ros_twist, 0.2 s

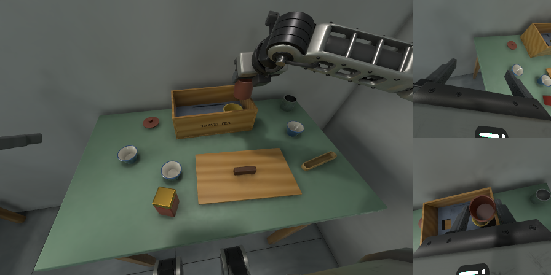R 546 -193 170, 71 0 -71, 1 -100 0, 57. L 411 365 160, 71 -28 -64, -37 -93 0, 110. Base. Head -9 49. Camera 117 -11 416, 65 -10 -75, -15 -99 0

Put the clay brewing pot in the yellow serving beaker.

right_twist: {linear: {x: -0.012, y: 0.088, z: -0.107}, angular: {x: -0.01, y: 0.00, z: 0.04}}
right_gripper: {position: 0.049}
left_twist: {linear: {x: 0.000, y: 0.000, z: 0.000}, angular: {x: 0.00, y: 0.00, z: 0.00}}
left_gripper: {position: 0.110}
cmd_vel: {linear: {x: 0.000, y: 0.000}, angular: {z: 0.00}}
head: {pan: 0.00, tilt: 0.00}
